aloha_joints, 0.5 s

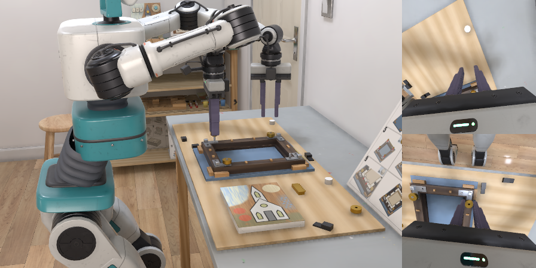R joints 108 2 -107 99 -74 72 98, 357 56 863, 0 0 -100, 11 99 0, 24. L joints 104 21 -114 67 -70 78 112, 573 153 869, 0 0 -100, 95 -33 0, 32. Torso joints 297. Base. Camera 18 -1316 1350, 20 92 -33, 98 -22 -3
[1.810, 0.367, -1.987, 1.174, -1.230, 1.363, 1.963, 0.25, 1.877, 0.031, -1.862, 1.727, -1.298, 1.256, 1.714, 0.19, 0.297, 0.000, 0.000, 0.000]

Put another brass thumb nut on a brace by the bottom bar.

[1.810, 0.367, -1.987, 1.174, -1.230, 1.363, 1.963, 0.25, 1.856, 0.025, -1.883, 1.727, -1.322, 1.235, 1.722, 0.00, 0.297, 0.000, 0.000, 0.000]
